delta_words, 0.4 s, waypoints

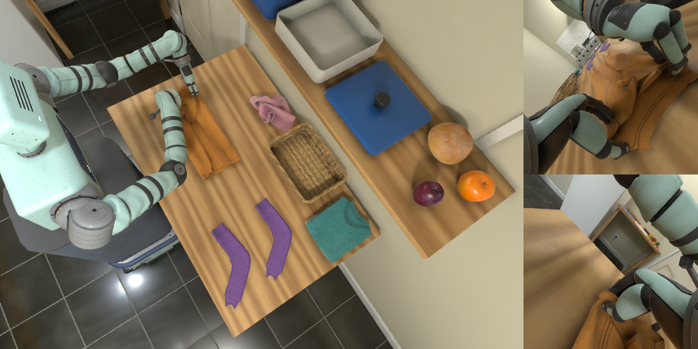R -319 1207 689, 0 100 1, -50 -1 87, 0, tips 12 38 102, 16 49 105, 3 46 104. L -213 1204 773, 4 100 -7, -53 8 85, 43, tips 13 -12 104, 18 -67 106, 3 -67 105. Base. Camera 1221, 7 95 31, 100 -8 0

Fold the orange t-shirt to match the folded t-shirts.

R down 1 near 1 tipaway 0t504519490i500480491m501493497 L down 9 tipaway 0 open 1t500500500i500500500m500501500
